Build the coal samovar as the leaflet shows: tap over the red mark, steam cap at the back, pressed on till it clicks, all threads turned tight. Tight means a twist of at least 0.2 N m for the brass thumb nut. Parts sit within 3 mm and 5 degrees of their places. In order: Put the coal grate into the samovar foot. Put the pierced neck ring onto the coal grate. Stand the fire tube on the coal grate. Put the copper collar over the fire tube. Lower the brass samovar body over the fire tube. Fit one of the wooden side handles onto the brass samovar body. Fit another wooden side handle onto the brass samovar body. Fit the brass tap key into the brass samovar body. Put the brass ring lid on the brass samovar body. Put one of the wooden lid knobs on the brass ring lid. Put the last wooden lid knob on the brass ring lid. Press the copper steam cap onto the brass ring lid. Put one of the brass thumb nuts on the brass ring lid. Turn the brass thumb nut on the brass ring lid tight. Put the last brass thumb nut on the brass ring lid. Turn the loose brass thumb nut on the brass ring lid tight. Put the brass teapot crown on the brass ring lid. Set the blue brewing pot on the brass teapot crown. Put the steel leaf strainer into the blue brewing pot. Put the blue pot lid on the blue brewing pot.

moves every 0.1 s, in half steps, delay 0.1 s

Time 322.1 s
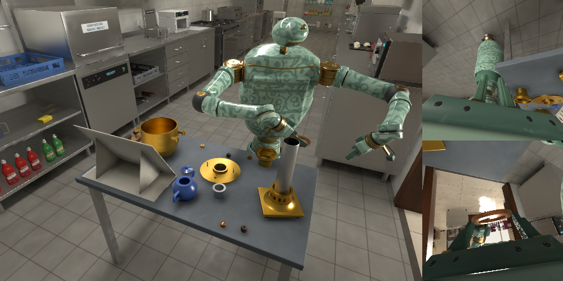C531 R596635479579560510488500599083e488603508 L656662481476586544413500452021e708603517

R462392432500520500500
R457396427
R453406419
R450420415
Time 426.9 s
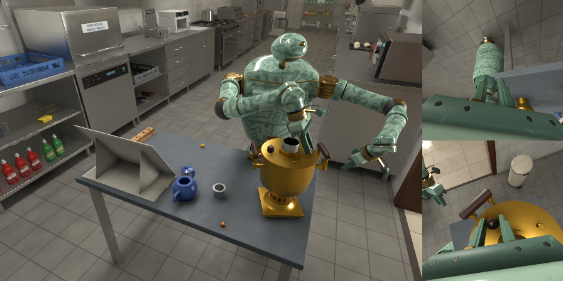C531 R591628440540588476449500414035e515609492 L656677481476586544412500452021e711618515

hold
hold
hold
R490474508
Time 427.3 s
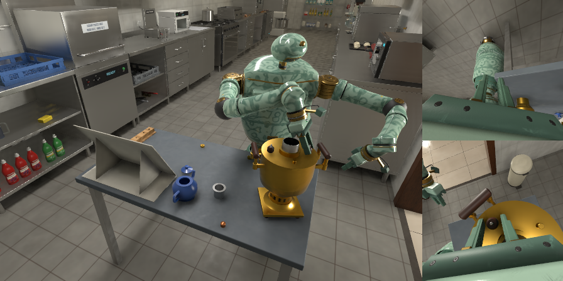C531 R590628440540588476449499414035e515609492 L656677481476586544412500452021e711618515

R480448513501500498500
R480420511502506501500
R489404501501512502500
R502392478503516505500
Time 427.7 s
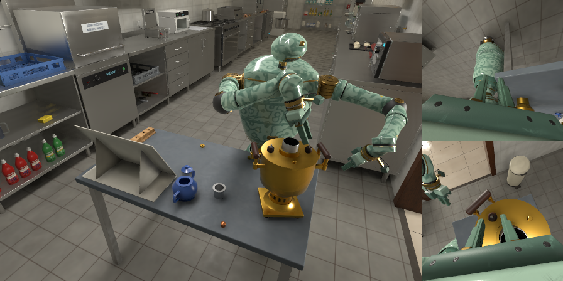C531 R587613441539589474445500417035e514598493 L656677481476586544412500452021e711618515

R505394456503520505500
R484420442503520503500
R455454436501518502500
R419498439501518504500
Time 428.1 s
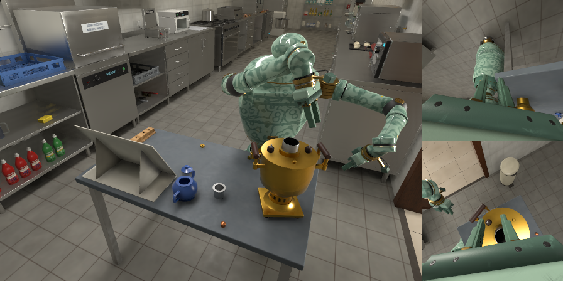C531 R583596430533590473434501425035e528582495 L656677482476586544412500452021e711618515

R398532446501520504500
R387558456503522505500
R391570467503522503500
R395578475503522503500
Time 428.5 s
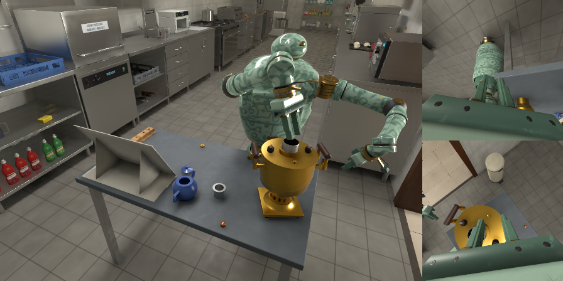C531 R561606420526592470424501436035e518588494 L656677481476586544412500452021e711618515

R398584479503522505500
R405590483505520503500
R408594486505520503500
R412598489505522503500
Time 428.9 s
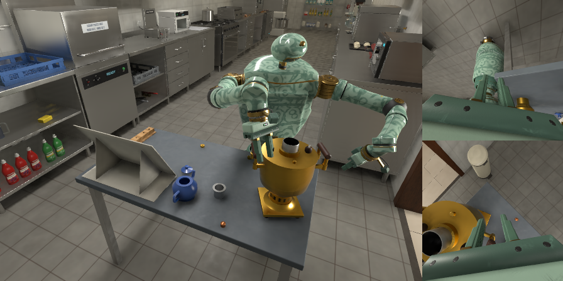C531 R540626416519594470414500448035e504600495 L656677481476586544413500452021e711618515

R417602493503522503500
R425608495503520503500
R431612496505520503500
R439614496506520502500
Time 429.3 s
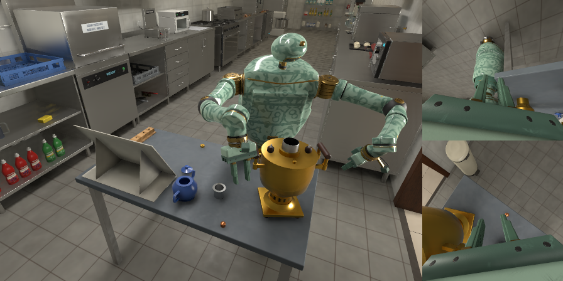C531 R524649414512595471407500462035e496613497 L656677481476586544413500452021e711618515

R445616498504522501500
R455620499504522501500
R465618499506520502500
R479606501503516503500e515536500
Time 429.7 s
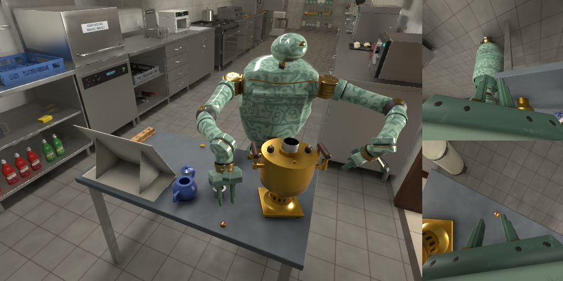C531 R513675413507596474403501477035e496624499 L656677481476586544412500452021e711618515

R491586502501514502500
R497548503
R499514502500502500500
hold
